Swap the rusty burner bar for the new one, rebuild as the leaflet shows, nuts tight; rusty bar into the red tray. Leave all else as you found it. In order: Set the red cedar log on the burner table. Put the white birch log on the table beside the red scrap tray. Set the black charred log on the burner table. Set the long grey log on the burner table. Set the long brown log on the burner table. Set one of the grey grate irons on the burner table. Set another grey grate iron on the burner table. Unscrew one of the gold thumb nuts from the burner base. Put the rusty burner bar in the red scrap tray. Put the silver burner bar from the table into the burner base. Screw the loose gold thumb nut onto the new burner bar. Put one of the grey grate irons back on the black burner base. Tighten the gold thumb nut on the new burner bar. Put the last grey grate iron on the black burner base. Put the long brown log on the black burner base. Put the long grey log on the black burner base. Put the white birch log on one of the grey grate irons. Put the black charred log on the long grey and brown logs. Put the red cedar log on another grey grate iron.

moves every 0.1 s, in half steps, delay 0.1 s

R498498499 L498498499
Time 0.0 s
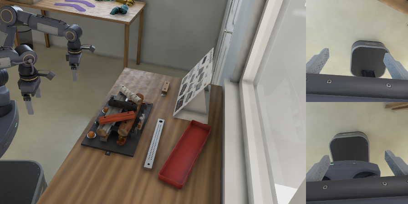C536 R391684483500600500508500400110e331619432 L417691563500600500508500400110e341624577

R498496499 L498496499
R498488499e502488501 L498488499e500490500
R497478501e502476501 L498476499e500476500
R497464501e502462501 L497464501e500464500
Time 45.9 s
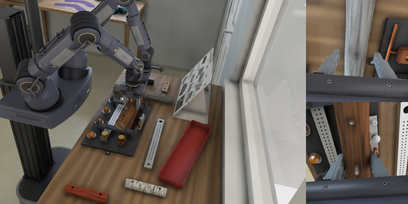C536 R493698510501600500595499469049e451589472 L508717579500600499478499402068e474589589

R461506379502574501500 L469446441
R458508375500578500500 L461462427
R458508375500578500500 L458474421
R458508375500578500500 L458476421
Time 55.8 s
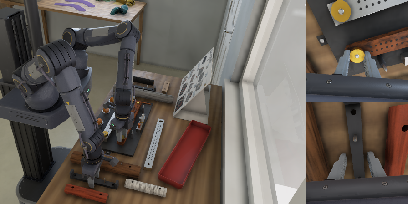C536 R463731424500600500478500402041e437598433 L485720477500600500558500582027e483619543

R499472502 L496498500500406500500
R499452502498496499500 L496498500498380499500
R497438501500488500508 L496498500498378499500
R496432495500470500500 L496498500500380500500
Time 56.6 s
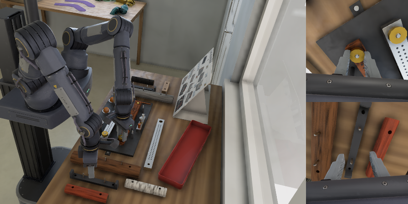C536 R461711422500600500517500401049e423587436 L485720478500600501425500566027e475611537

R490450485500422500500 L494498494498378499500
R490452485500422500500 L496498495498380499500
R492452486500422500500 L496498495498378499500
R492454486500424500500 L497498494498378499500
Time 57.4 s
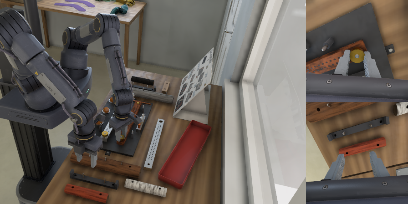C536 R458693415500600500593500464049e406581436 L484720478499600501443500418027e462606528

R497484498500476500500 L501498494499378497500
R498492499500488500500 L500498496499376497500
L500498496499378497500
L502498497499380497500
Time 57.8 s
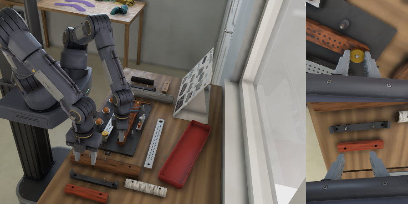C536 R458690414500600500598500478049e403580437 L484720478499600501524501403027e454605522

L502498497499378497500
R498498503 L501498498499378497500
L501498498499376497500
L501498498499378497500
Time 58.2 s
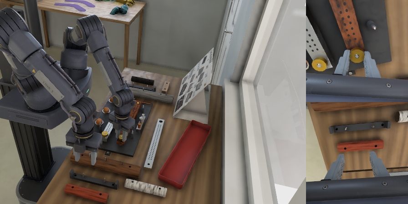C536 R458691414500600500598500478049e403580437 L485720477499600500589501454027e446606517

L500498500499386497500
L500498500498424499500
hold
hold
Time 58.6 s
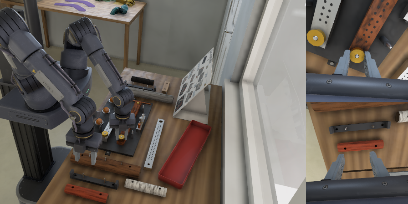C536 R458691414500600500598500478049e403580437 L485720477500600500599500516027e440608513

hold
L498498499498498499510
L498498499498498499509
hold
hold
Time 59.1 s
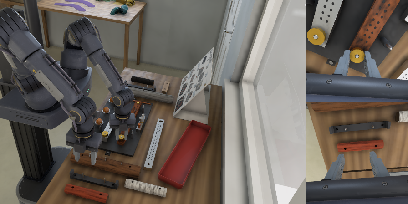C536 R458691414500600500598500478049e403580437 L485720477500600500598500517029e439608513

hold
hold
L500498504500526500500
L500498504501570498500
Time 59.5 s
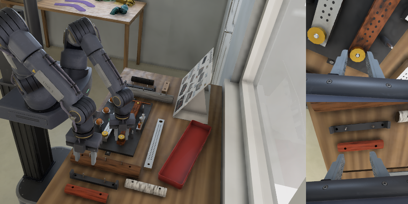C536 R458691414500600500598500478049e403580437 L485720477500600500599500516036e439608513

L500498504500606500500
L496500502500620500500
L499498502500618500500
L499498502500620500500
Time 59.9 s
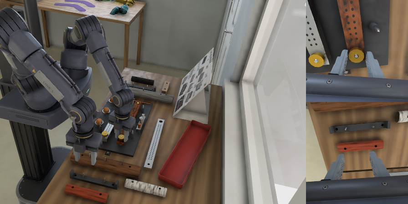C536 R458691414500600500598500478049e403580437 L485720477500600500585500447036e445606516

L499498502500622500500
L499500502500620500500
L499498502500618500500
L499498502500618500500
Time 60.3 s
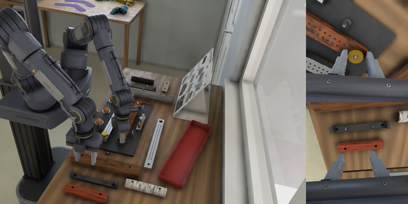C536 R458691414500600500598500478049e403580437 L485720477500600500517500401036e452605521

L498498503500620500500
L498498503500620500500
L499498502500618500500
L499498502500620500500
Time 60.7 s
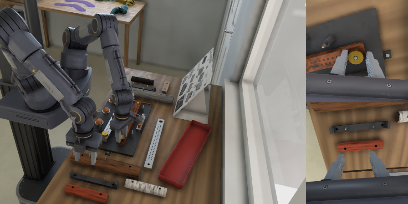C536 R458691414500600500598500478049e403580437 L485720477500600500436500423036e460605526

L499498502500618500500
L498498503500618500500
L498500503500618500500
L498500503500620500500
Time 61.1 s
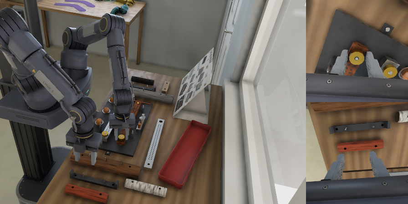C536 R458691414500600500598500478049e403580437 L485720477500600500400500496036e467607532

L499500502500620500500
L499498502500620500500
L496498502500618500500
L496500502500618500500
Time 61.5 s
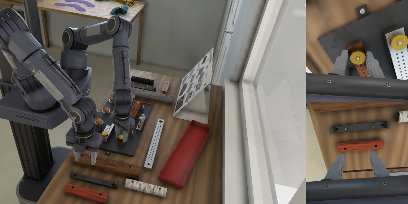C536 R458691414500600500598500478049e403580437 L485720477500600500431500572036e474611536

L498500503500620500500
L499498502500618500500
L499498502500618500500
L499498502500620500500
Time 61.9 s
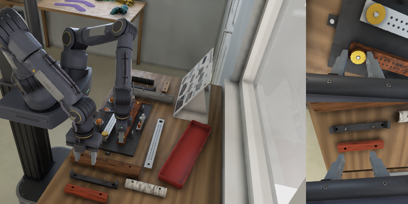C536 R458691414500600500598500478049e403580437 L485720477500600500508500600036e479615540

L499500502500594500464
L499498502498552499500
hold
hold
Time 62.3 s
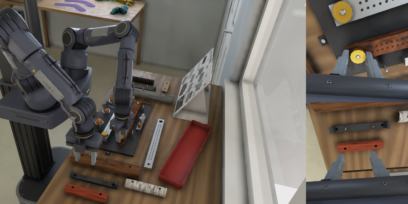C536 R458691414500600500598500478049e403580437 L485720478500600500558500582028e482619543

hold
hold
L497498498499474502500
L497498498499428502500
L497498498500394500500
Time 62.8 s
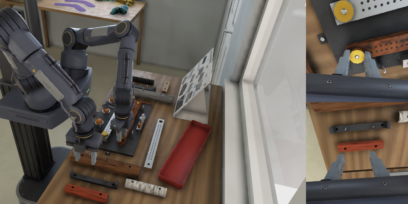C536 R458691414500600500598500478049e403580437 L485720478500600500549500587027e482618543

L497498498500378500500
L497498498498378499500
L495498497498378499500
L495498497498376499500
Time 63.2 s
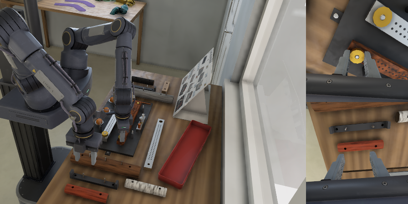C536 R458691414500600500598500478049e403580437 L485720478500600500469500595027e478614540

L495498497498376499500
L496498495498376499500
L496498495498378499500
L496498495497378501500
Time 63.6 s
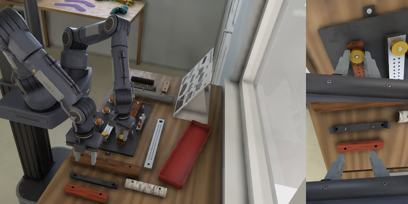C536 R458691415500600500598500478049e403580437 L485720478500600501408500540027e472610535

L498498496498376499500
L498498496498378499500
L499498495498378499500
L499498495498378499500
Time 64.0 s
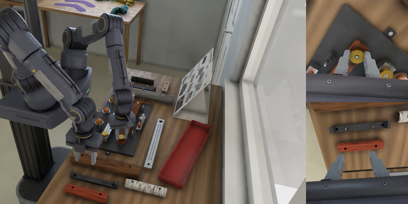C536 R458691414500600500598500478049e403580437 L485720478500600501409500458027e466607530

L499498495498376499500
L500498496498376499500
L500498496499376497500
L499498497499378497500
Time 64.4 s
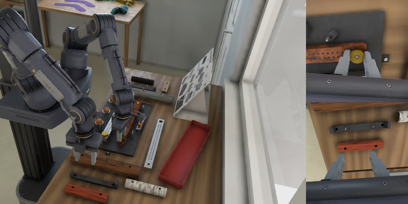C536 R458691414500600500598500478049e403580437 L485720478499600500471500404027e458605525

L499498497499376497500
L499498497499376497500
L499498497499376497500
L499498497499376497500
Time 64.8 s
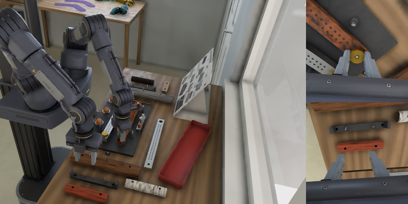C536 R458691414500600500598500478049e403580437 L485720478500600500553500416027e451605520

L498498499500380500500
L498498499500378500500
L498498499500376500500
L498498499500406500500
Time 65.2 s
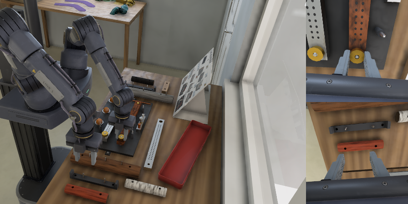C536 R458691414500600500598500478049e403580437 L485720477500600500599500485027e443607515

L498498499500450500500
hold
hold
hold
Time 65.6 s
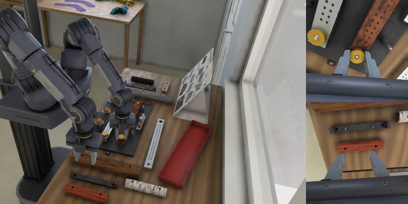C536 R458691414500600500598500478049e403580437 L485720477500600500599500517027e439608513

L498498499500500500510
L498498499500500500509
hold
hold
L498498503498524499500
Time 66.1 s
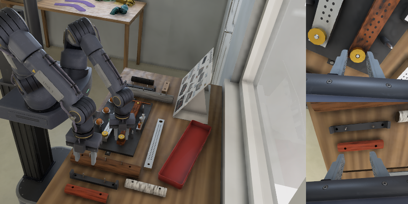C536 R458691414500600500598500478049e403580437 L485720477500600500599500517037e439608512

L498498503498568499500
L499498502500604500500
L499498502500618500500
L501498503500620500500
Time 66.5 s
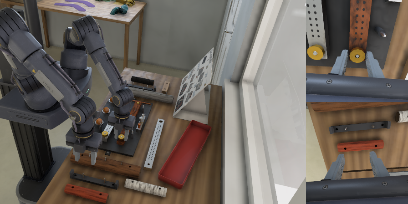C536 R458691414500600500598500478049e403580437 L485720477500600500594500466036e442607515

L498498503500618500500
L499498502500618500500
L499498502500620500500
L499498502500618500500
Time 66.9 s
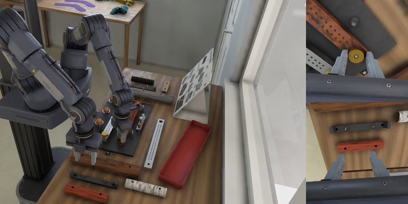C536 R458691414500600500598500478049e403580437 L485720477500600500537500407036e450605520

L499498502498620499500
L499498502500622500500
L498500503500618500500
L499498502500620500500
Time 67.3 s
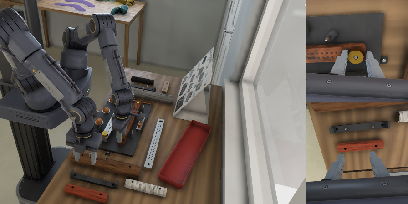C536 R458691414500600500598500478049e403580437 L485720477500600500454500411036e458605525

L499498502500620500500
L499498502500622500500
L498500503500618500500
L498498503500616500500
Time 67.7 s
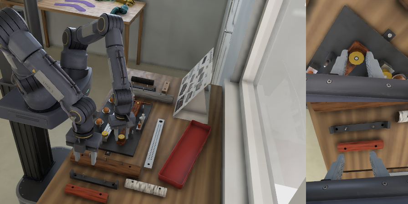C536 R458691414500600500598500478049e403580437 L485720477500600500403500475036e465606530

L499498502500620500500
L499498502500620500500
L499500502500620500500
L496500502500620500500
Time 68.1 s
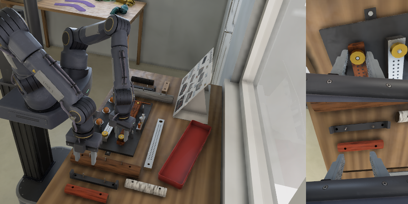C536 R458691414500600500598500478049e403580437 L485720477500600500417500556036e472610535

L497500501500618500500
L499498502500618500500
L499498502500620500500
L499498502498618499500
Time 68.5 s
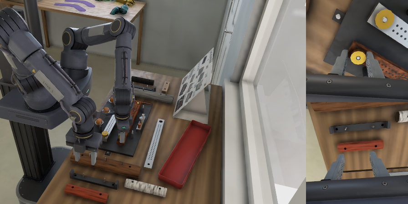C536 R458691414500600500598500478049e403580437 L485720477500600500487500599036e478614539

L498500503498618499500
L498500503500594500464
L498498503500548500500
hold
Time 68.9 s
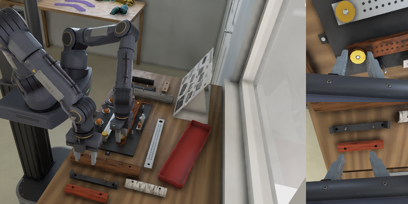C536 R458691414500600500598500478049e403580437 L485720477500600500556500583036e482618543

L499498502
hold
hold
L497498498499474502500
L497498498499430502500
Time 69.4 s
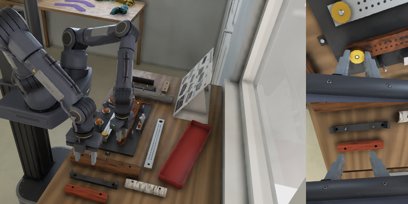C536 R458691414500600500598500478049e403580437 L485720478500600500558500582027e482618543

L497498498500394500500e485486487
L497498498498382499500
L497498498498378499500
L497498498498378499500
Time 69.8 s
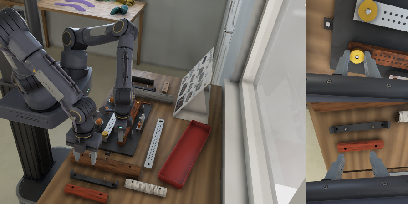C536 R458691414500600500598500478049e403580437 L485720478500600500499500600027e480615541

L497498498498376499500
L497498498498380499500
L498498496498378499500
L498498496498378499500
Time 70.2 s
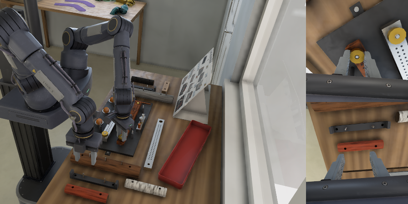C536 R458691414500600500598500478049e403580437 L485720478500600500425500566027e474611537

L498498496498378499500
L498498496498380499500
L498498496498378499500
L498498496498376499500
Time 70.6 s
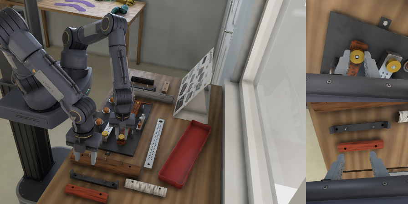C536 R458691414500600500598500478049e403580437 L485720478500600500401500489027e468607532

L498498496498378499500
L498498496498376499500
L499498497498376499500
L499498497498376499500
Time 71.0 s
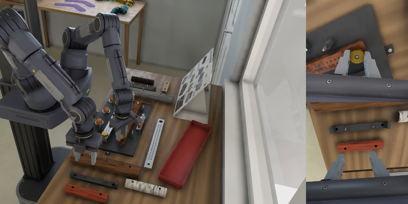C536 R458691414500600500598500478049e403580437 L485720478500600500443500418027e461605527

L499498497500376500500
L499498497500380500500
L499498497501376498500
L499498497501376498500
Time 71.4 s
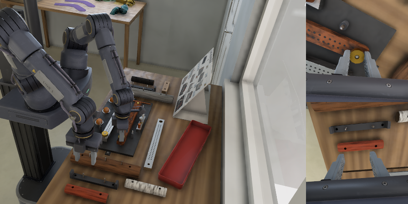C536 R458691414500600500598500478049e403580437 L485720478499600500524500403027e453604522

L499498497501378498500
L498498499498376499500
L498498499498378499500
L498498499500380500500
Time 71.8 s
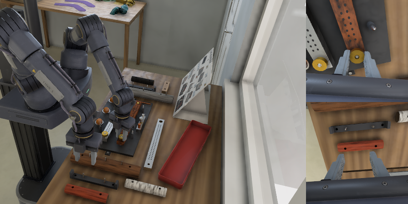C536 R458691414500600500598500478049e403580437 L485720478500600500589500454027e445606517

L498498499500404500500
L498498499498446499500
hold
hold
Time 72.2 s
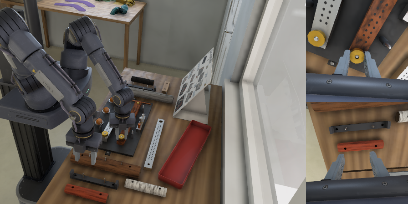C536 R458691414500600500598500478049e403580437 L485720478500600500599500516027e439608513

hold
L498498499500500500510
L498498499500500500509
hold
hold
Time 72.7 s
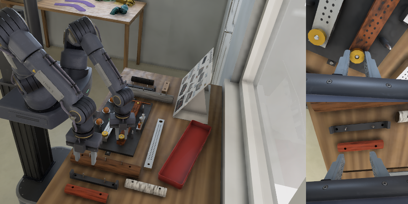C536 R458691414500600500598500478049e403580437 L485720478500600500599500517027e439608513

hold
hold
L499498502498526499500
L499498502498570499500
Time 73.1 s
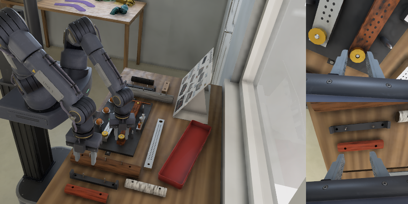C536 R458691414500600500598500478049e403580437 L485719477500600500599500517036e439608513

L498498503500604500500
L498498503500616500500
L499498502500622500500
L499498502500620500500
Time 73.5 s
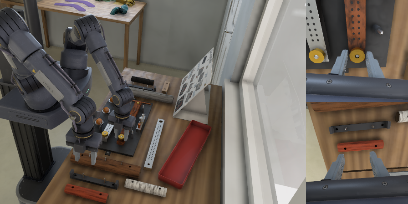C536 R458691414500600500598500478049e403580437 L485720477500600500590500456036e445606517

L499498502500618500500
L499500502500620500500
L499498502498620499500
L499498502498620499500
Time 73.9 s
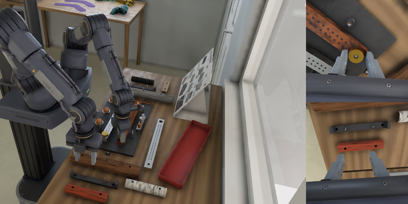C536 R458691414500600500598500478049e403580437 L485720477500600500527500404036e453605522

L498498503500618500500
L498500503500618500500
L499498502500618500500
L499498502500620500500
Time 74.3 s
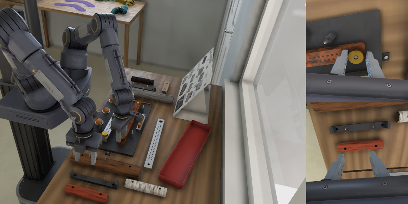C536 R458691414500600500598500478049e403580437 L485720477500600500446500416036e460605527

L499498502500618500500
L499498502500620500500
L499500502500620500500
L498500503500620500500
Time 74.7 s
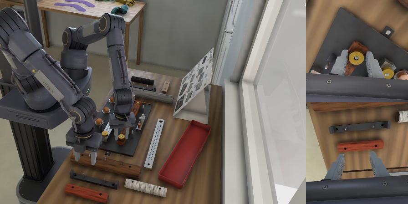C536 R458691414500600500598500478049e403580437 L485719477500600500401500485036e468607532

L498498503500622500500
L499498502498620499500
L499498502498618499500
L498500503500620500500
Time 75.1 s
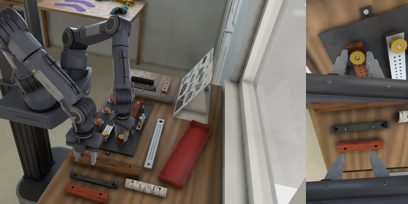C536 R458691414500600500598500478049e403580437 L485719477500600500423500564036e474611537

L496500502500618500500
L497500501500618500500
L499498502500620500500
L501498503500618500500
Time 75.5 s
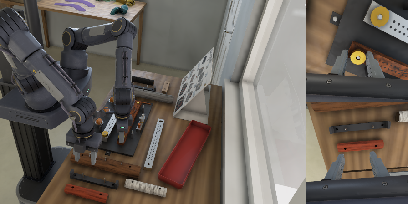C536 R458691414500600500598500478049e403580437 L485720477500600500498500600036e479615541

L499498502498594499464
L499498502498548499500
L498498503500514500500
hold
